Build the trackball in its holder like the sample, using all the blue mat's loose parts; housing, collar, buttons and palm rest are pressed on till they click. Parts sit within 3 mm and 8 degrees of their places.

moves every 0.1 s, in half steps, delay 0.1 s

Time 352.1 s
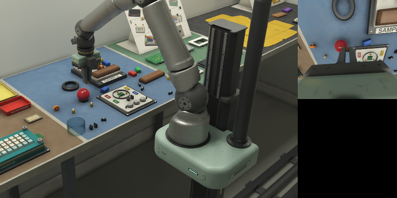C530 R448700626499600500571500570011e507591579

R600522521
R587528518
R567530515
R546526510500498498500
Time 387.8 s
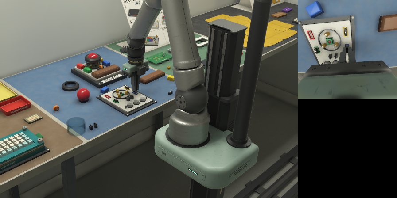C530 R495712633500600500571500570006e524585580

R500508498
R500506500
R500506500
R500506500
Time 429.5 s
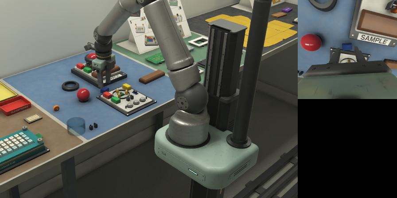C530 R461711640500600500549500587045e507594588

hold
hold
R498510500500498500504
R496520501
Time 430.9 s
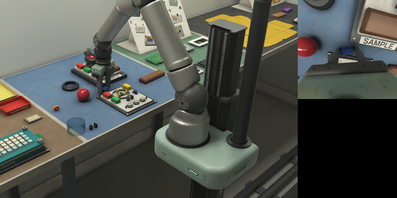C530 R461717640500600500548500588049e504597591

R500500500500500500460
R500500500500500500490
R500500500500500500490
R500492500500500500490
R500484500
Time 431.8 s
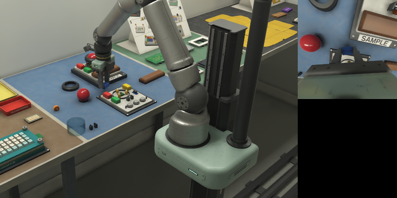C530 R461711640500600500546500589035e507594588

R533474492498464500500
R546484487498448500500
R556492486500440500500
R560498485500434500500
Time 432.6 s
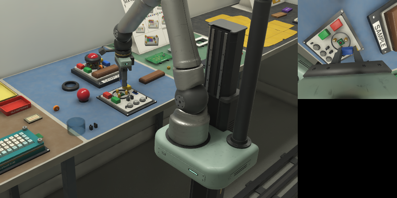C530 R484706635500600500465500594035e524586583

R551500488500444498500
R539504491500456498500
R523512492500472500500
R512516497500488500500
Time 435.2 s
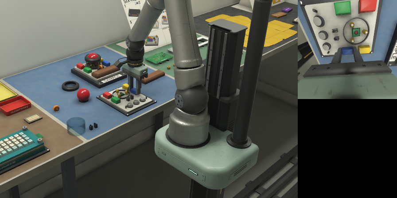C530 R494714632500600500430500571035e527586584

R500528500
hold
R500522500
R500516500
R500510500
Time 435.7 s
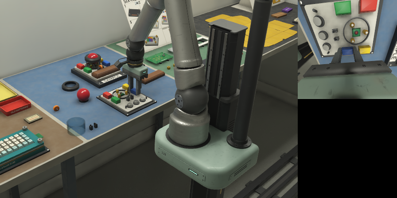C530 R495714632500600500430500571035e527586585

R500506500
hold
hold
R500500500
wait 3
R500500500500500500510
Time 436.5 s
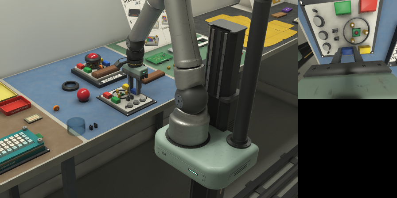C530 R495714632500600500430500571035e527586584

hold
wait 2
R500498500
R500494500
R500486500
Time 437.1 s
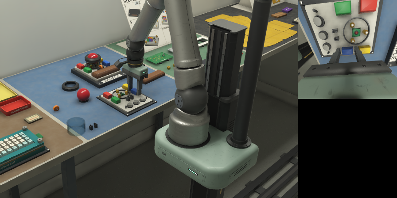C530 R495714632500600500430500571045e527586584

R500476500
R500472502
R502474508
R509482519
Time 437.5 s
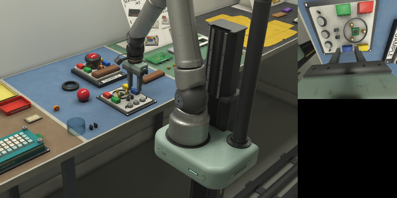C530 R495709632500600500430500571045e529584581

R517492535500498500500
R525500552
R531504571
R539506585500498500500
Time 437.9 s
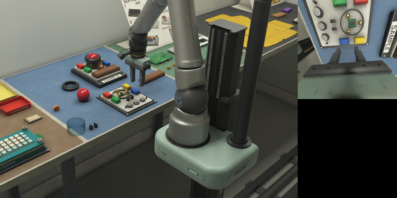C530 R498707640500600500429500571045e530585583

R543506594
R545506594500498500500
R542508589
R535508576502498500500
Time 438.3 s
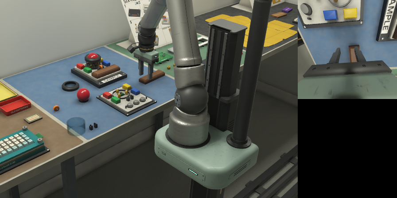C530 R507708660500600499428500570045e530590596

R526506557
R520504538
R511504520
R504502509
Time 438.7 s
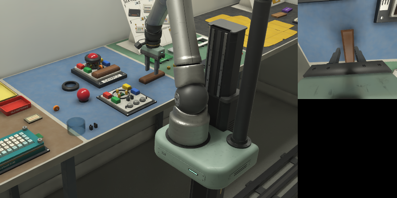C530 R514710673500600500428500569045e531595604

hold
hold
hold
R500500500500500500510
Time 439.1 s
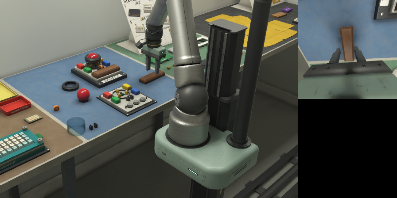C530 R514710674500600500428500569045e531595605

hold
hold
hold
R498504500
R499516502
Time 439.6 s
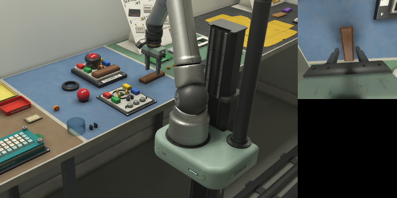C530 R514710674500600500428500569055e531595605

R499526502
R500530502
R500526500
R500518500
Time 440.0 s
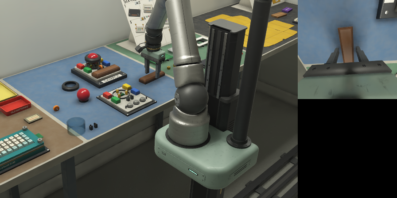C530 R514715675500600500428500569055e530597608

R500510500
hold
hold
hold
R498500500500500500460
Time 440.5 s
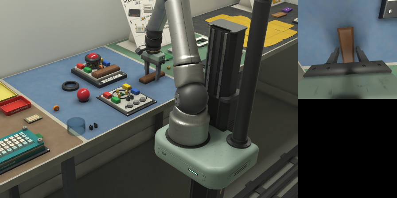C530 R514717674500600500428500569055e530598609

R498500500500500500460
R500500500500500500460
R500500500500500500490
R500498500500500500490
R500490500500500500490
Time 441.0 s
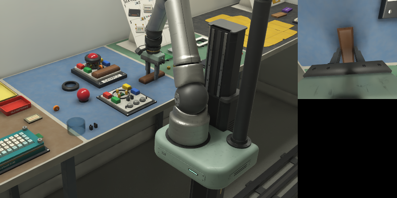C530 R514717675500600500428500569041e530598609

R499480494
R495470481
R490462459
R482460434
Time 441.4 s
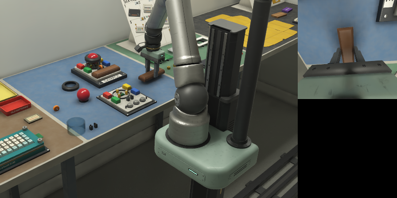C530 R513712672500600500428500569041e530596606

R475466413
R474478401498502500500
R473488395
R470496394
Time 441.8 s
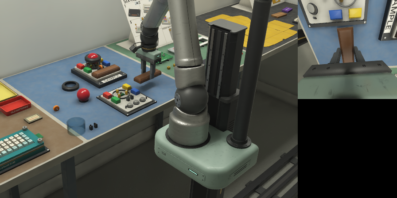C530 R508706652500600500428500570041e531587591

R470498394500502498500
R473500395
R473500395
R475502403498502500500
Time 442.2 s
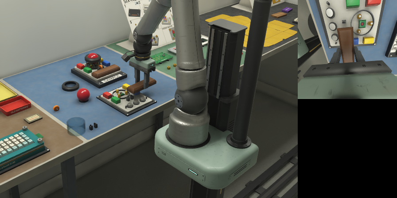C530 R501706628500600500429500570041e533582576

R478506417
R484512442
R490514465
R494514485
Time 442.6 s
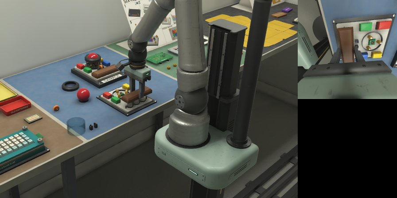C530 R497708612500600500430500571041e536581567

R499512496
hold
R500500500
hold
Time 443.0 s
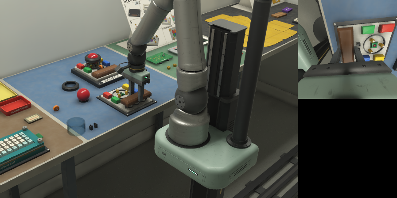C530 R497710611500600500430501571041e534581568

hold
R500504500
R500508500
R500508500
R500506500
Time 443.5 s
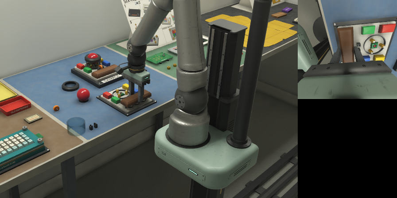C530 R497710611500600500430501571041e534581569

R500504500
R500506500
R500510500
R500512500
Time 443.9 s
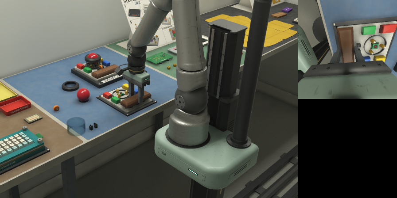C530 R497712611500600500430500571041e533581570

R500512500
R500508500
hold
hold
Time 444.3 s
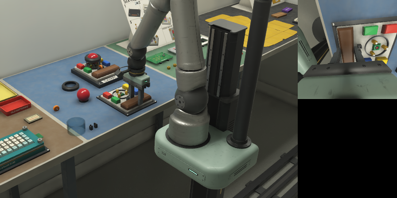C530 R497714611500600500430500571041e532582572

hold
R500508500
R500514500
R500522500500500500500
R498528500e490508525
